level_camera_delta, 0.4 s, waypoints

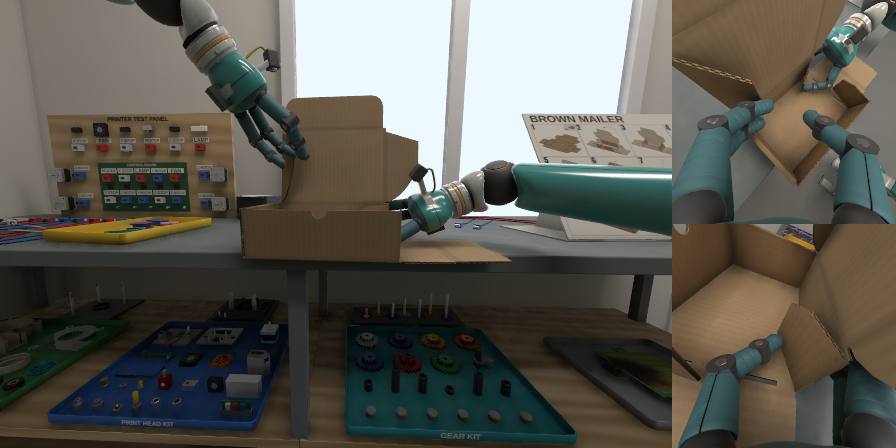R 54 81 454, -92 38 10, -4 -34 94, 26, tips 0 -11 143, 12 38 147, -12 26 148. L -73 -56 424, 54 74 40, 61 -1 -79, 37, tips 0 30 145, 12 -19 145, -12 -29 147. Base. Head 2 8. Camera 898, 0 14 99, 100 0 0

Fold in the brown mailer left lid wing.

R499513499500500498502t500494502i500500500m500492498 L465498490499461500469t500494500i500496501m500506500 E500500
